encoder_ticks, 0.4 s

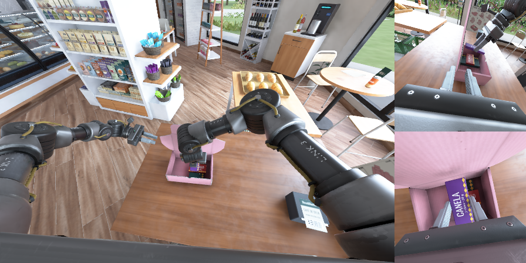R joints 88 -12 -117 92 -71 -25 18, 489 35 124, 39 -2 -92, -5 -100 0, 43. L joints 74 45 -117 62 3 66 -122, 576 270 170, -4 -94 -34, -100 4 0, 24. Torso joints 840. Base. Camera 130 5 735, 68 4 -73, 6 -100 0
3050,1917,716,3098,1245,1768,2257,43,2888,2561,715,2757,2082,2801,657,24,840,0,0,2048

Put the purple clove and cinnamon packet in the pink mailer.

2971,1888,668,2991,1311,1731,2185,34,2888,2562,715,2757,2082,2801,657,24,840,0,0,2048
